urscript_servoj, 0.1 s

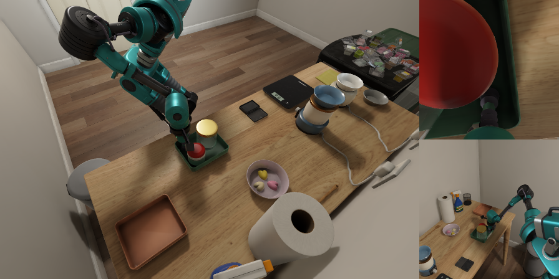R joints 71 116 -79 126 78 -46 -119, 251 -525 763, 8 -8 -99, -68 -74 0, 0. Torso joints 335. Camera 394 -907 1357, -8 60 -80, 98 18 3
servoj([1.2333, 2.0251, -1.3807, 2.1944, 1.3653, -0.8026, -2.0739])
rq_move(255)
set_torso([0.335])

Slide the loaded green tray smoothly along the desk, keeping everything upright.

servoj([1.2512, 2.0793, -1.4585, 2.1718, 1.3916, -0.7417, -2.1630])
